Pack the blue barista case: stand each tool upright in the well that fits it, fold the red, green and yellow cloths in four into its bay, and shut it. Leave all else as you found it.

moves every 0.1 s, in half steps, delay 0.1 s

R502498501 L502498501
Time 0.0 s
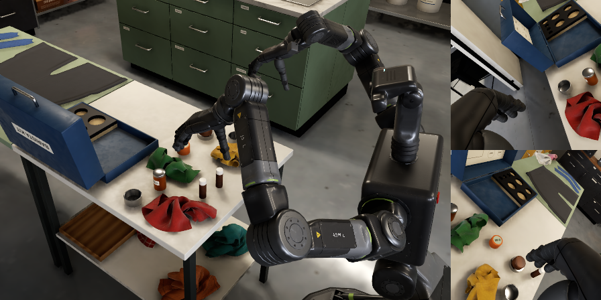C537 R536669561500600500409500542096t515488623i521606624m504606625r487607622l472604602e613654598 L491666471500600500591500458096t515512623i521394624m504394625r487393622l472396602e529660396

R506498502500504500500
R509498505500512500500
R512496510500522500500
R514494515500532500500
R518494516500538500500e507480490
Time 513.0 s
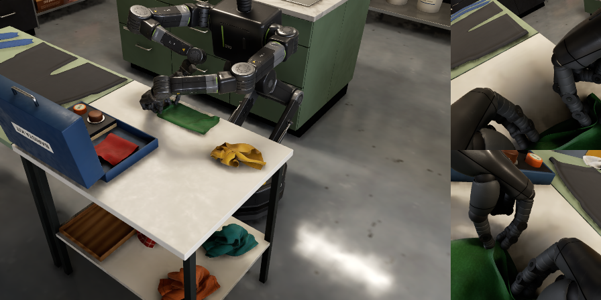C537 R449754667499597477400497492007t516533624i524552626m506557625r490540566l479539559e412684718 L435754650513597523577504436005t516465625i524444626m507444625r490460566l479461559e521705633

Rt499505500m500495500 Lt499494500i500506500m500505500
R508504502t499505500m500495500 L505504497t499494500i500506499m500505500
Rt499506500m500494500 Lt500494500i500505499m500505500
Rt499507499m499494499 Lt500494499
Rt499505499i500499500m499498499 Lt501494498i499503499m499503499
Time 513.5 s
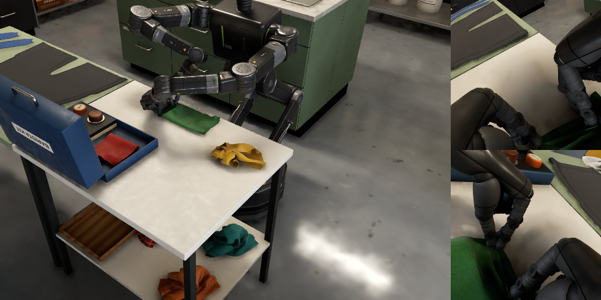C537 R449754667498597477400497493000t516536625i524548625m507553626r490540566l479539559e412684718 L435754650513597523577504436000t515459626i525451625m507450626r490460566l479461559e522705633

Rt500512496i498495498m499494497r500501499l500500499 Lt501485494i497507497m499507496r500500498l500500498
Rt501519493i497491496m499490495r500500497l500500497 Lt502477491i496510496m498511495r500500497
Rt502525490i496489495m499487494 Lt502476490i496511495m498511494r500500497l501500497
Rm499490495r500500497l501500497 Lr500500497
Rr500500497 Lr500500497l501499498
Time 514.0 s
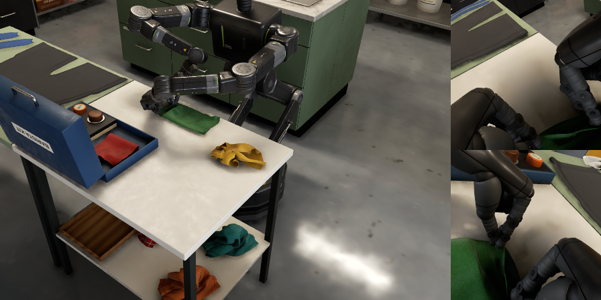C537 R450754667499597477400497492000t515539625i522545624m507550625r490540563l479540557e412685717 L435754650513597522577504436000t515456625i524452625m506452625r490460563l479461557e522705633

Rr500500497l501501498 Lm498509495r500500497l500500498
Rr500500497l500500498 Lr500500497l500500498
Rl500500498 L506500502t501482492i496508496m498506496r500500499
Rr500501497l500500498 L506494502502500501500t500498498i499497500m499495500r500500502l500500502
Rl500501498 L504486499501500502500t499518500i500482501m500480501r499499505l500500503e506490495
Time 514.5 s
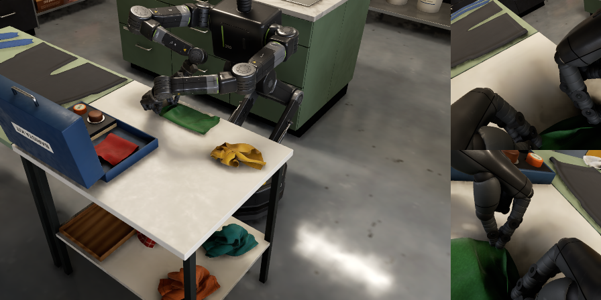C537 R450754667499597477400497492000t515540625i522546624m506550625r490540559l479540553e412685717 L436754649513597522577504436000t516456624i525451625m507452624r491460559l479461554e522705633

L502478501501500504500t499522501i499478500m501477501
Rr500501499l500501499 L502476501500500506500t499521501m500481501r500499503l500500502
Rl500501499 L503480503500500508500i499490500r500500502l500500502
Rr499501499 L504482501500500508500
Rr499501499 L504484501500500506500i500499500r500501501l500500502
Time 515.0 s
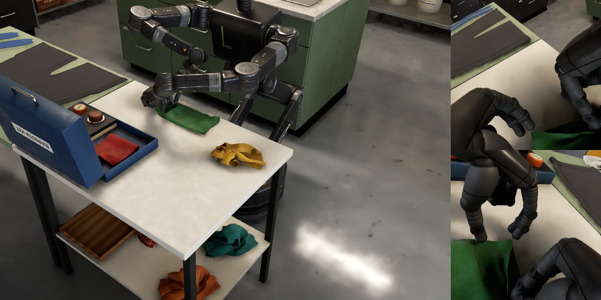C537 R450754667499597477400497492000t515540625i522546624m506550625r490541557l478542551e412685717 L436750649508597523577508436037t515478625i524427626m507427626r490459565l478461558e524703631

Rr500502499 L502486501500498506500
L502490501501498504500
Rr500501500 L502492501501500502500
hold
hold
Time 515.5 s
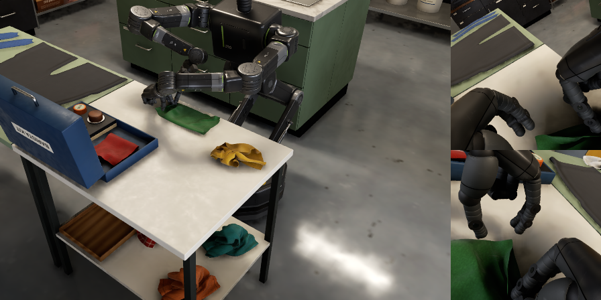C537 R450754667499597477400497492000t515540625i522546624m506550625r490543556l478542551e412685718 L436747649504597523577512437038t515479625i524427626m507426626r490460566l478461560e527702629

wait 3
L502500507501506498500
L502502515501514496500
L501506525500524494500
L502508530498528491500
L501510525500524492500
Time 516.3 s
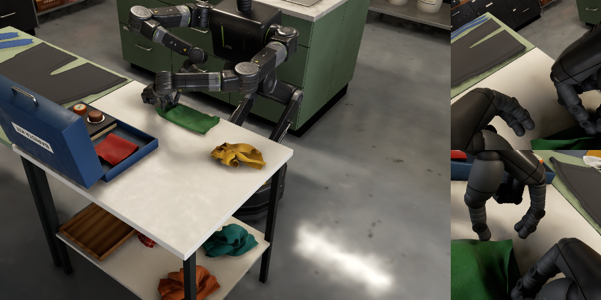C537 R450754667499597477400497492000t515540625i522546624m506550625r490543556l478542551e412685718 L436748652509597523571510430038t515479625i524427626m507426626r490460566l478461560e523703632

L502512515500516494500
L502514507
L504514501
L502514501
L502514501
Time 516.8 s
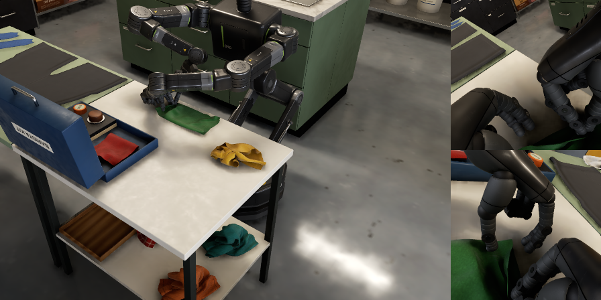C537 R450754667499597477400497492000t515540625i522546624m506550625r490543556l478542551e412685717 L436752655516596521562507422038t515479625i524427626m507426626r490460566l478461560e517704637

L502512501
L502508501
hold
hold
L504504499t500494500i500506500m500506500
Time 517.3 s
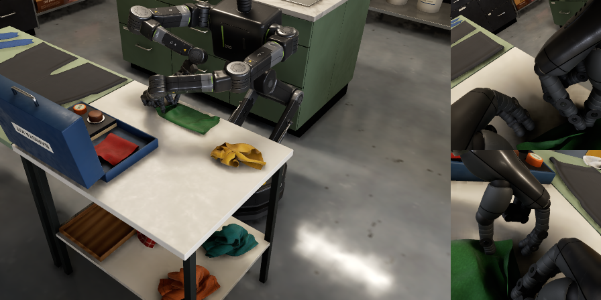C537 R450754667499597477400497492000t515540625i522546624m506550625r490543556l478542551e412685717 L436754655516596521562507422038t515479625i524427626m507426626r490460566l478461560e516706637

L505504497
L506504495t500494500i500506500m500506500
L505504497t499495500i500506500m500506500
L507504498t499495500i500506500m500506500
L507504498t499495500i500506500m500506500e502498499
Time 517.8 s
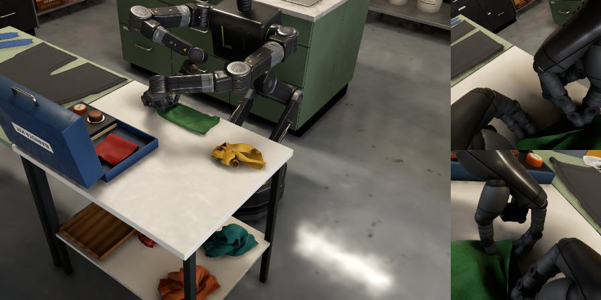C537 R450754667499597477400497492000t515540625i522546624m506550625r490543556l478542551e412685718 L437754654516596521562506422024t516473625i524435626m507434626r490460566l478461560e517706637

L507504496t499495500i500506500m500506500e502498499
L506504495t499495500i500506500m500506500e502500499
L506504495t499495500i500506500m500506500
L506504495t499494500i500507500m500506500
L508506494t499494499i500507499m499506499
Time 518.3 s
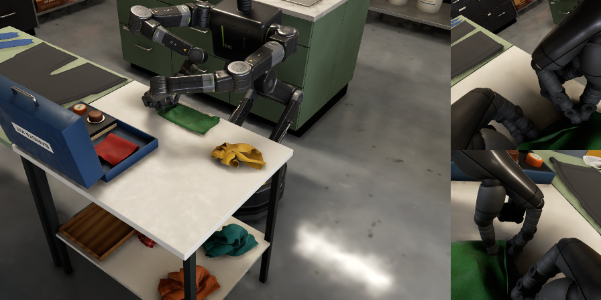C537 R450754667499597477400497492000t515540625i522546624m506550625r490543556l478542551e412685718 L438754653516596521562507422008t516466625i524444626m507443626r490460566l478461560e518705636

L508506494t499493499i500508498m499506499
L508506494t499493499m500506499
L506506493t499498499m500506499
L506506495t499496499i498502500m500502499
Lt500487496i497505498m499506497r500500499l501500499
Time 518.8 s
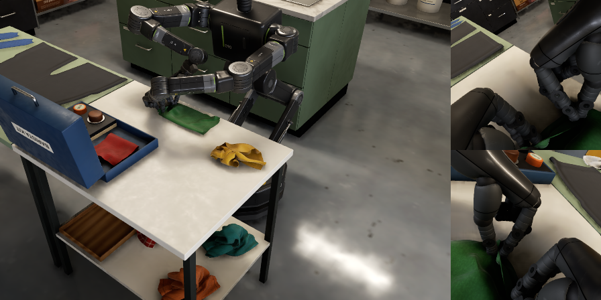C537 R450754667499597477400497492000t515540625i522546624m506550625r490543556l478542551e412685718 L438754652516596522562507422000t516463625i525450626m507446626r490460566l478461560e518705636

Lt501479493i497509497m498510495r500500497l501500497
Lt502474489i497511495m498513493
Lm499512494r500500497l501500497
Lr500500497
Lt502476490l501500498
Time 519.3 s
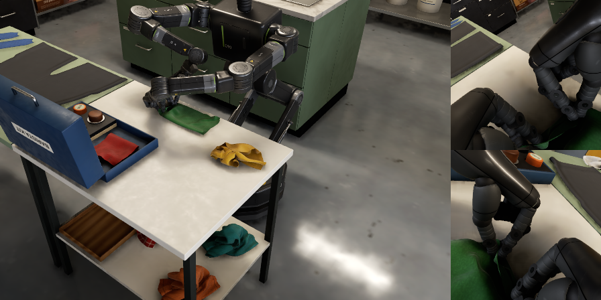C537 R450754667499597477400497492000t515540625i522546624m506550625r490543556l478542551e412685718 L439754652516596522562507422000t515461625i526451625m505447625r490460563l479461557e518705636

Lr500500497l500500498
Ll500500498
Lr500499497l500500498
Ll500499498
R504500501 L505502497
R506496500 L507498496500498500500r499499499l500499499
R509488496 L509490492500496500500l500499499
